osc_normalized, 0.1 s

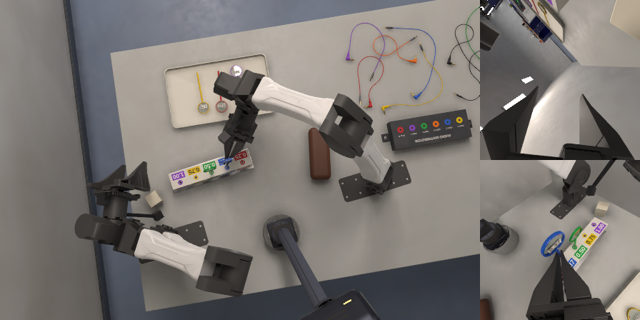R 220 87 122, -59 49 -65, 63 78 1, 4. L 273 326 115, 93 -33 -14, 19 80 -57, 75. Camera 64 97 1315, 12 -3 -99, -29 -96 0

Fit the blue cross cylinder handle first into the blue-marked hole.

[-0.010, 0.000, -0.025, 0.000, 0.000, 0.000, 1.00, 0.000, 0.000, 0.000, 0.000, 0.000, 0.000, -1.00]
